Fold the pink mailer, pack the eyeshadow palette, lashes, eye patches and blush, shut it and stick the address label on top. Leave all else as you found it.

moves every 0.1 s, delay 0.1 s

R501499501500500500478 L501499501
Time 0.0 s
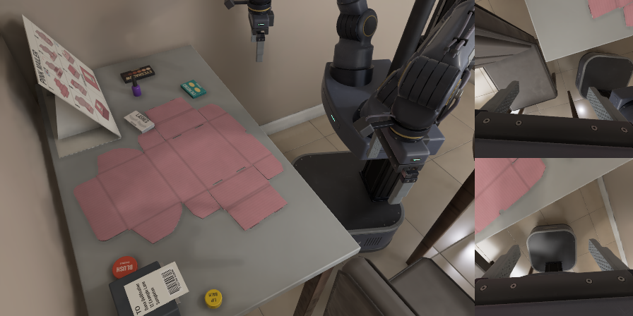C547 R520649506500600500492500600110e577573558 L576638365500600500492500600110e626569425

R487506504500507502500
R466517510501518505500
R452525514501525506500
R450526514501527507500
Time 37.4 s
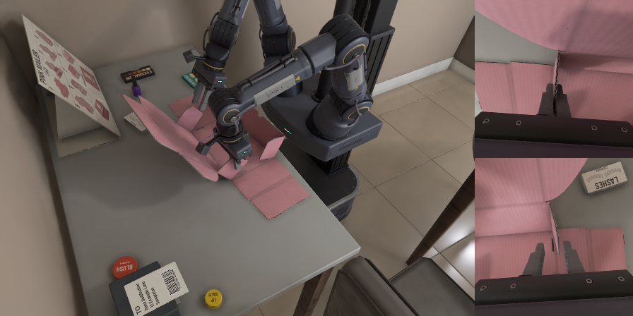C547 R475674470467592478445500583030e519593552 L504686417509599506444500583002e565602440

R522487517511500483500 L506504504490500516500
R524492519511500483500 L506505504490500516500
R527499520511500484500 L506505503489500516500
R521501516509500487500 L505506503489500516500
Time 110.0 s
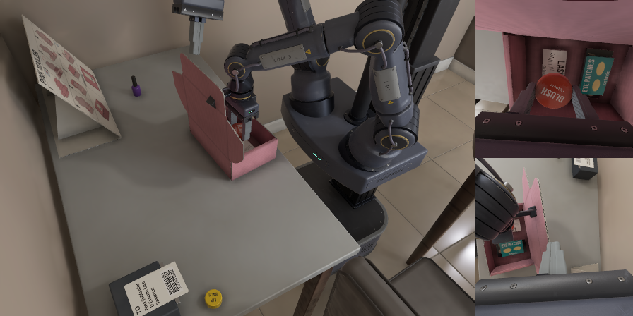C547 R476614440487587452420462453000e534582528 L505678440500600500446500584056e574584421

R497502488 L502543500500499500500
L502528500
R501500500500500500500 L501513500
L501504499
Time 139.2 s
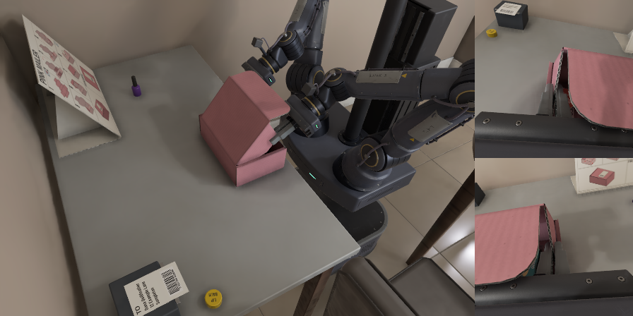C547 R500667471423549459456506590003e574612563 L526667422423550461452494587003e627606401

L500502501
hold
R501500498503503499511
hold
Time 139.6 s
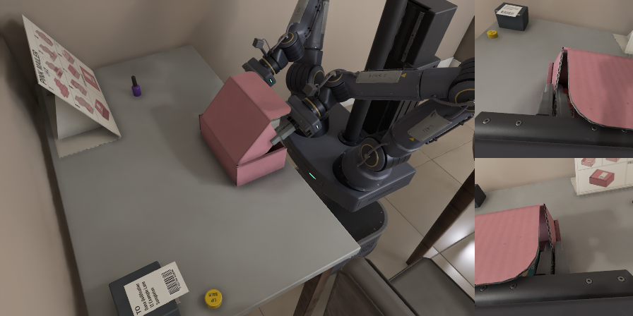C547 R500667472423549459457507590003e575612563 L526667422422549460451494587003e627606401

hold
hold
hold
hold
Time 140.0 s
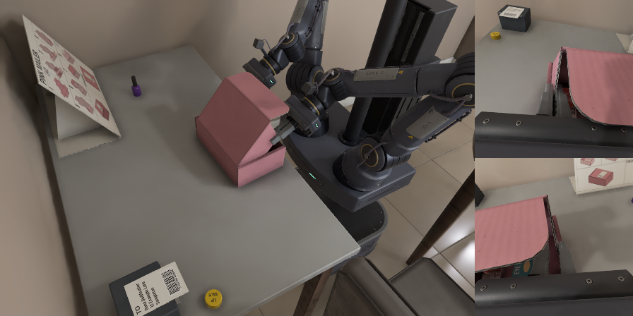C547 R500667471423550461458506591014e573611562 L526667422424548457450497586003e626605404

R502498503
R506496506
R512492509
R518487511
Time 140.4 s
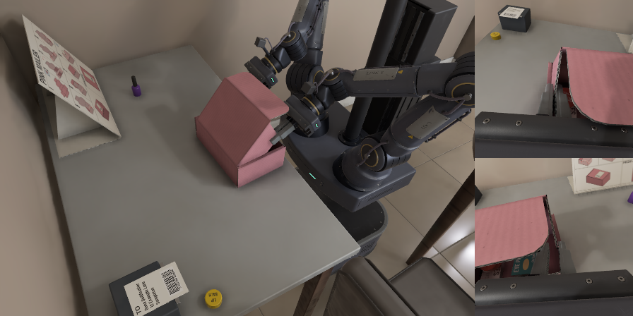C547 R502666473422550462459505591014e574612563 L526667422424548457450497586003e626605404

R513488518
R497493528
R488493531503495499500e510528529
R487486527508487497500e492530533
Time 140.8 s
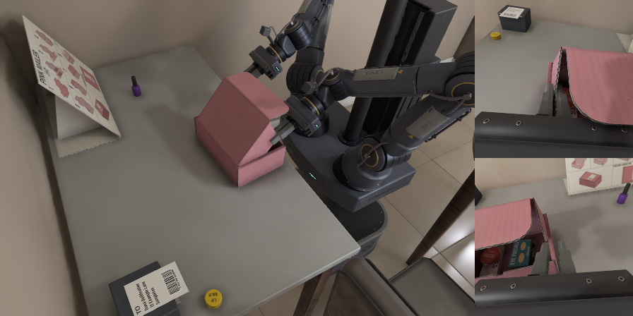C547 R505662482423551462458504591014e583621573 L526667422424548457450497586003e625605404

R490480519511482495540e479524527
R492478513512480494540
R495478506512479495540
R497477499512479495540
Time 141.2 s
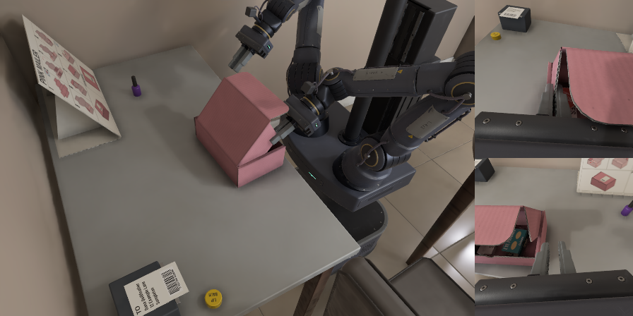C547 R500653490440563451434496575018e576631585 L526667422424548457450497586003e625605404

R499475493512479495540
R501474487512479495530
R503476482512480495500
R505479478512479495500
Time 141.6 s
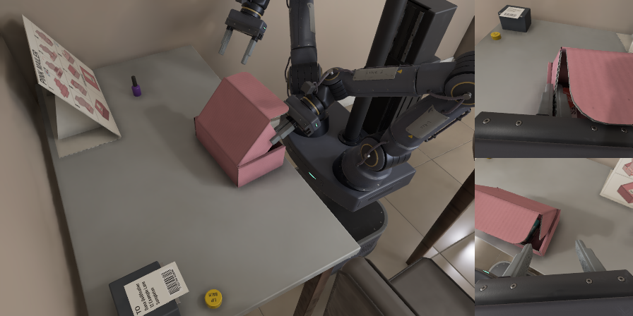C547 R500643486462576447413491549070e563626581 L526667423424548457449497586003e625605404

R507484475511479495500
R509489473511479495500
R511493472512480495500
R512497470512480495500
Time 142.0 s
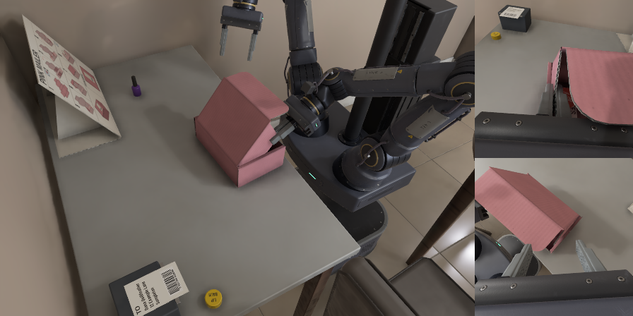C547 R503636475485587453402493517070e555614565 L526667423424548457449497586003e625605404

R513500470511480494500
R514503471511479494500
R513507474511479495500
R514510475512479495500
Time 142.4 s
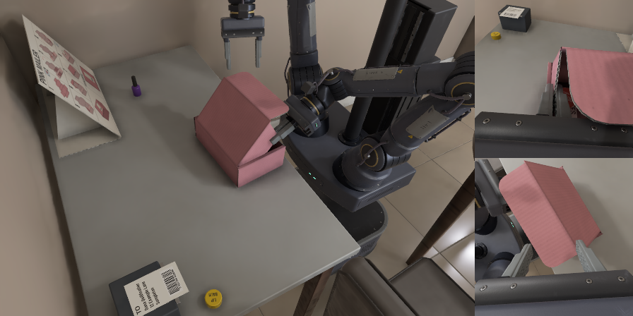C547 R510638461508595471402503481070e553602536 L526667422424548457449497586003e625605404

R515513477511480494500
R516517477511480494500e497498452
R512514484509484496500
R506506493
